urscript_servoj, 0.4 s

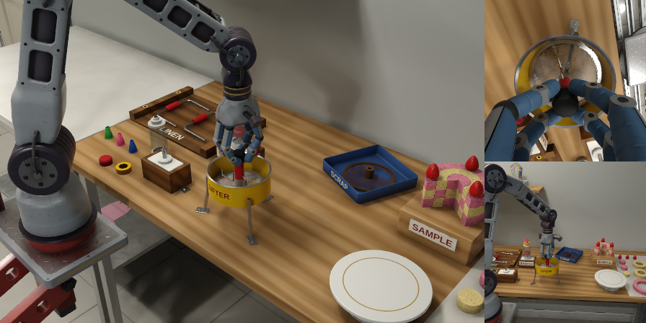R joints 38 9 119 1 52 157, 631 -257 175, 0 1 -100, -97 26 0, 9, tips 18 -13 147, 18 12 146, -18 12 147, -18 -11 146. Torso joints 373. Camera -123 -1047 853, 59 61 -54, 71 -71 -2
servoj([0.6578, 0.1512, 2.0827, 0.0089, 0.9157, 2.7412])
rq_move(238)
set_thumb([0.018, -0.013, 0.147])
set_index([0.018, 0.012, 0.146])
set_middle([-0.018, 0.012, 0.147])
set_ring([-0.018, -0.011, 0.146])
set_torso([0.373])

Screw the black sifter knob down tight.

servoj([0.6575, 0.1519, 2.0836, 0.0083, 0.9141, 1.9780])
rq_move(213)
set_thumb([0.018, -0.018, 0.146])
set_index([0.018, 0.018, 0.147])
set_middle([-0.018, 0.018, 0.147])
set_ring([-0.018, -0.018, 0.146])
